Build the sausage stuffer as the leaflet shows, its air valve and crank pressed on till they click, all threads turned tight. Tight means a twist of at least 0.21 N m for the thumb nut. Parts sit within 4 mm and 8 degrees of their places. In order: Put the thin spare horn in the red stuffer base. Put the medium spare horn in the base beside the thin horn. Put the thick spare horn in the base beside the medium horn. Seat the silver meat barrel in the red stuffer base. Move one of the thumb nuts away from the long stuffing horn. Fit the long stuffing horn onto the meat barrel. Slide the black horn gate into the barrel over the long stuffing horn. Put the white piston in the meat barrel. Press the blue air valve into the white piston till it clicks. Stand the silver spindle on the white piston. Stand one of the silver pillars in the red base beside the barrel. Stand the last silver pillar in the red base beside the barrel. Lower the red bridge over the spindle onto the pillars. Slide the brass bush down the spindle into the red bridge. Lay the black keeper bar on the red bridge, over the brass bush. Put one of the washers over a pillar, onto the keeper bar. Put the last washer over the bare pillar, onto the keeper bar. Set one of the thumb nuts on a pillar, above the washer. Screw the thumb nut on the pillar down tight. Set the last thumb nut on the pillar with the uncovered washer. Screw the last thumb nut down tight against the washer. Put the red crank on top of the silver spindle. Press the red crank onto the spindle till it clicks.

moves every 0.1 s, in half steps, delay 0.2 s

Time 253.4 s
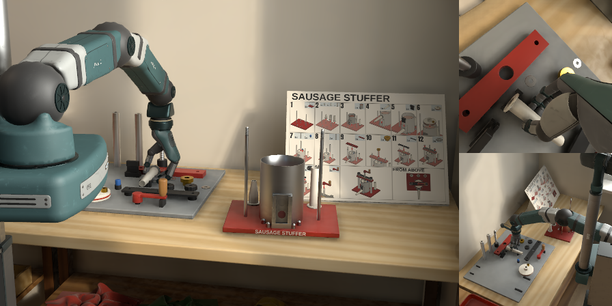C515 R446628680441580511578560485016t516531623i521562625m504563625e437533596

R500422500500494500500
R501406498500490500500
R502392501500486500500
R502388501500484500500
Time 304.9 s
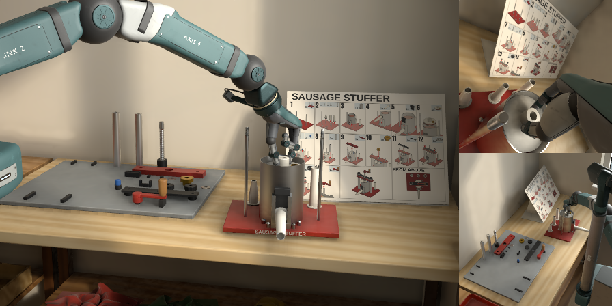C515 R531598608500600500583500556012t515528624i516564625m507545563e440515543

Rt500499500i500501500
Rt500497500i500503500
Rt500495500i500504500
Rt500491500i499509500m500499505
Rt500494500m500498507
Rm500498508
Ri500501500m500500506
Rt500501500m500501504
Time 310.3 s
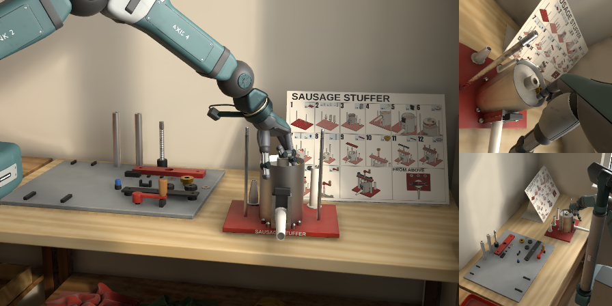C515 R529598593520597483564500577065t515492624i515601625m506544574e436503537

hold
hold
R501500503
R504500508500498500500
hold
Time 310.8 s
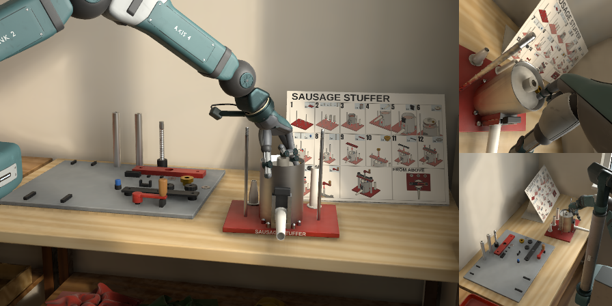C515 R529598594520597484564500577065t515492624i515601625m506544574e437504537

hold
hold
R500478500i500502500
R499452504t501505500i500495500
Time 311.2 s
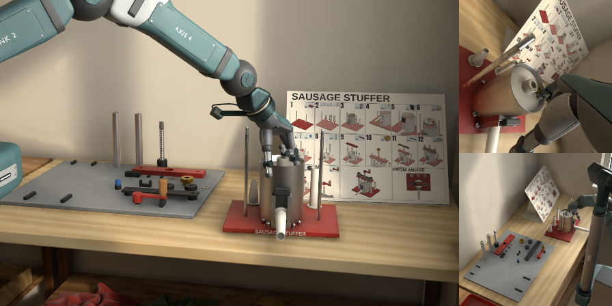C515 R530598595520597483564500577064t515492624i515600625m506544574e437505538

R489426515500496500500t500511500i500487500
R473420532500492500500t500511500i500490500
R451436556500488500500t500510499
R434460578500482500500t500511500i500494499
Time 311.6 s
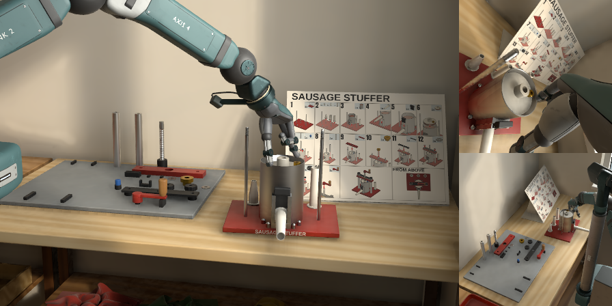C515 R529590596520597484563500578056t515497625i515594627m506544574e435502537

R423484585498480499500t500512500i500490500
R419494586500480500500t500512500i500489500
R413500584500480500500t500510500i500489500
R410500581500480500500t500509500i500489500
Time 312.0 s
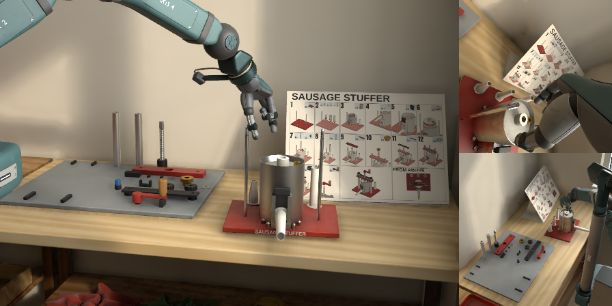C515 R519581608522596485556500583041t515509624i515586626m506544574e428496541

R406500580500480500500t500501500i500496500
R405500577500480500500t501510498i501488498m501500498
R402500572501480498500t500500499i500497499m501500500
R399500569501480498500t501510498i501489498m500500499
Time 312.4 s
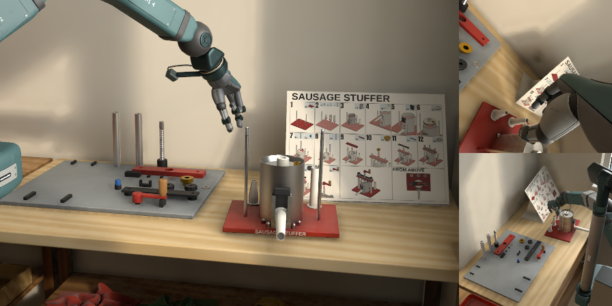C515 R500581626525596488542500591021t515521625i515572626m506543574e421494547

R396500566500480500500t499499501i499502501m500500501
R394500564500480500500t500506499i500494499m499500500
R392500559500480500500t499497501i499505501m500500501
R391500556500480500500t500498501
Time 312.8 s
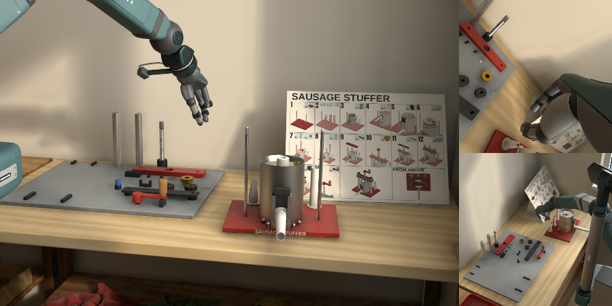C515 R483581639527596492530500595012t516526623i516565624m506543573e413493552

R388500551500480500500
R387502547500478500500
R386508542501478498500
R388520538500480500500
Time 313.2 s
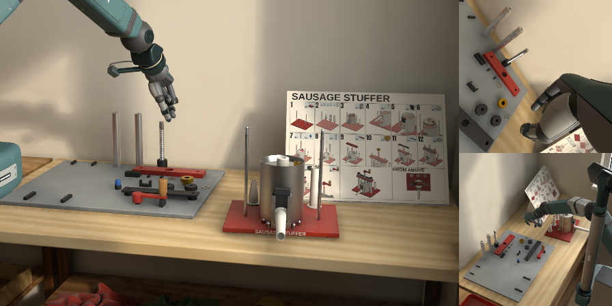C515 R459581652528596496514500599016t515525624i515569625m506543574e405491555

R393540534500482500500
R402560526500482500500
R421582519501486498500
R443598514501490498500
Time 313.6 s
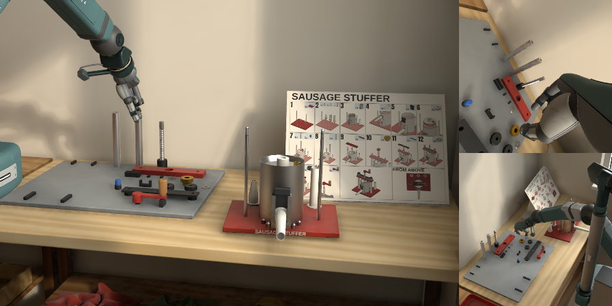C515 R437585660530596500500500600017t515524625i515569625m506543574e397491559

R469612507500494500500
R484612504500496500500
R494594500
R496570499
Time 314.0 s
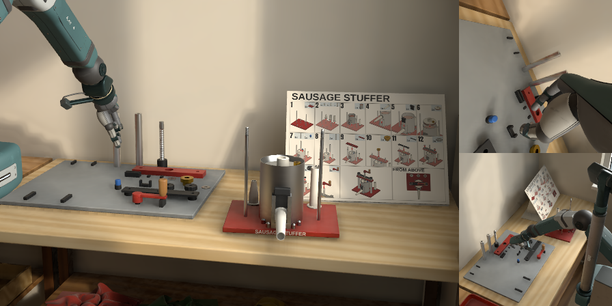C515 R425604663530595502492500600017t515524625i515569625m506543574e395499567

R498538499
R500514500
hold
hold
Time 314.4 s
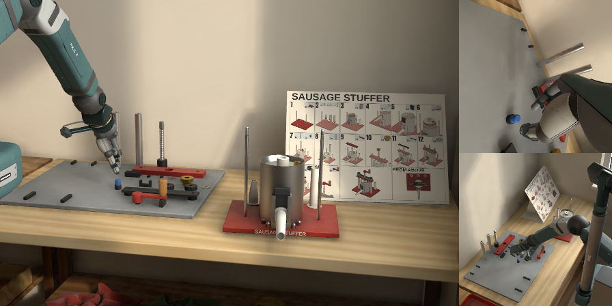C515 R425619663530595502491500600017t515524625i515569625m506543574e396508572

R500518500
R501536498
R501542498
R501534498
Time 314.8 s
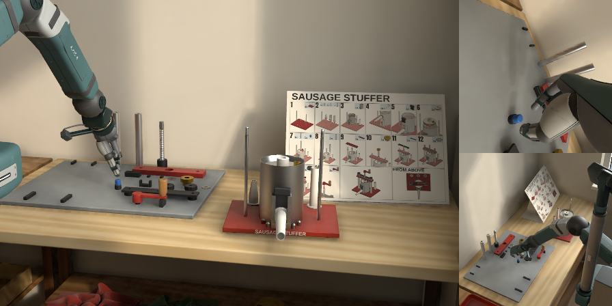C515 R425622663530595502491500600017t515524625i515569625m506543574e396509572

R500518500
hold
hold
Rt500507500i500495500
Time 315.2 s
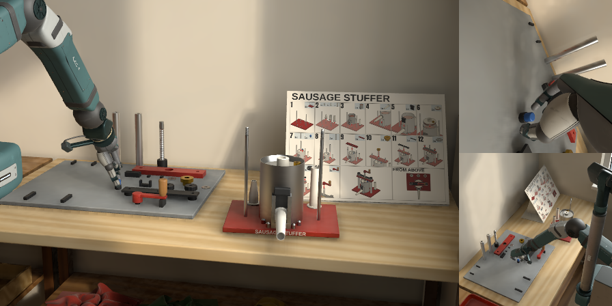C515 R425628663530595502491500600017t515524625i515569625m506543574e397514574

hold
Ri500495500
Rt500506500i500495500
Rt500505500i500495500
Rt500505500i501495500
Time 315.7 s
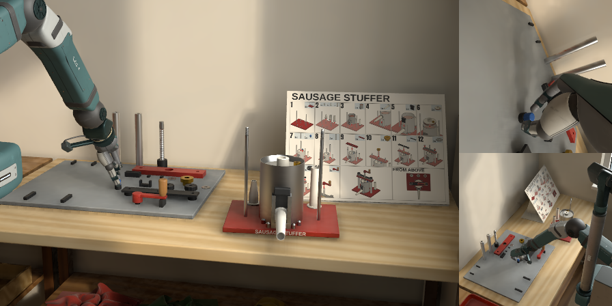C515 R425628663530595503491500600008t515531625i515565625m506543574e397514574

Rt500500499i501495500
Rt500503499i500498499
Rt501516495i502486495m500500499
Rt503529488i504475488m500500497
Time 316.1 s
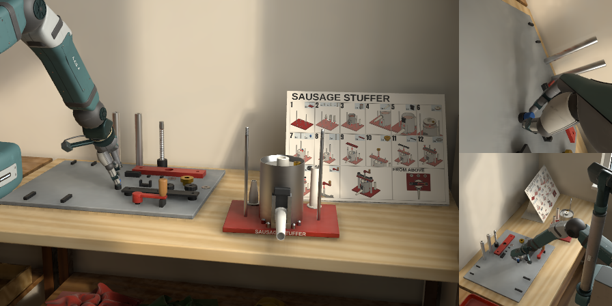C515 R425627663530595503491500600003t515534625i516561626m506543574e397514574

Rt505536482i507468483
Rm500500497
Ri505467482m500500497
Rt507533483m500500497
